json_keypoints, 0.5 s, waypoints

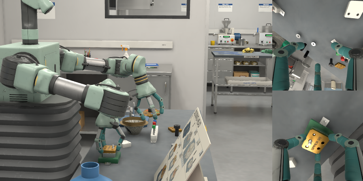R 330 4 52, 1 0 -100, -100 1 -1, 65, tips 0 -42 146, 35 20 146, -34 20 146. L 505 179 150, 33 -3 -94, -90 28 -32, 80, tips 0 49 146, 41 -24 146, -42 -24 146. Base. Camera 598 -1618 600, -9 98 -19, 100 9 0
{"right": {"points": [329.2, 3.9, 172.3, 372.9, 3.6, 52.7, 287.7, 4.0, 51.9], "thumb": [0.0, -41.8, 146.3], "index": [35.3, 19.7, 146.3], "middle": [-34.1, 19.8, 146.2]}, "left": {"points": [465.6, 181.8, 263.2, 459.7, 192.8, 133.7, 550.3, 164.7, 166.0], "thumb": [0.0, 48.6, 146.3], "index": [41.5, -23.6, 146.2], "middle": [-41.7, -23.9, 146.2]}, "base": [0.0, 0.0, 0.000]}

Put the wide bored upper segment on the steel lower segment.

{"right": {"points": [329.8, 3.5, 172.1, 380.8, 3.0, 52.7, 281.4, 3.7, 51.6], "thumb": [0.0, -47.2, 146.4], "index": [42.2, 24.0, 146.3], "middle": [-42.3, 24.3, 146.2]}, "left": {"points": [465.9, 181.5, 263.1, 460.0, 192.7, 133.7, 550.5, 164.5, 165.8], "thumb": [0.0, 48.9, 146.3], "index": [41.3, -23.8, 146.2], "middle": [-41.8, -24.0, 146.2]}}
